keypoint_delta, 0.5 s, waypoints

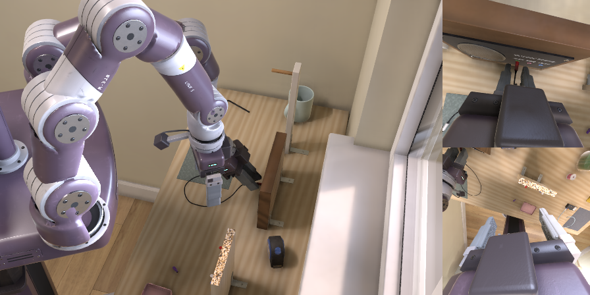R -26 918 753, 0 100 0, 26 0 -97, 94. L 95 1196 982, 63 76 -16, -26 1 -97, 24. Camera 1283, 0 73 68, 100 0 0

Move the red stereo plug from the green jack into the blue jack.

R499500500500499500500499500 L505507499502499505499499493
